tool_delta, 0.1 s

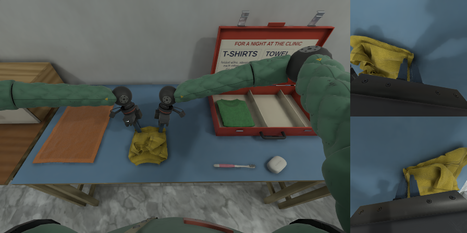R -76 663 460, -23 95 -23, 6 -22 -97, 8. L -187 663 459, 24 95 -21, 5 21 98, 8. Base. Head 0 50. Camera 683, 0 77 64, 100 0 0

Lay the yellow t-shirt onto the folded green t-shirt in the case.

R501501502500500500497 L501498502500500500497 B500500500
